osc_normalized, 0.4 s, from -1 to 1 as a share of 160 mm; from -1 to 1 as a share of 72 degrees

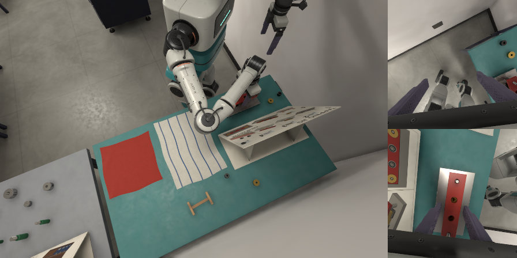R 349 -150 908, 0 0 -100, -78 63 0, 58. L 340 150 1018, 0 0 -100, 54 -84 0, 128. Base. Camera 370 -685 1758, -18 30 -94, 89 46 -2

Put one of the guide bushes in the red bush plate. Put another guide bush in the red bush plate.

[-0.013, -0.036, 0.128, 0.000, 0.000, 0.000, 0.10, 0.094, -0.074, -0.038, 0.000, 0.000, 0.000, -0.78, 0.000, 0.000, 0.000]
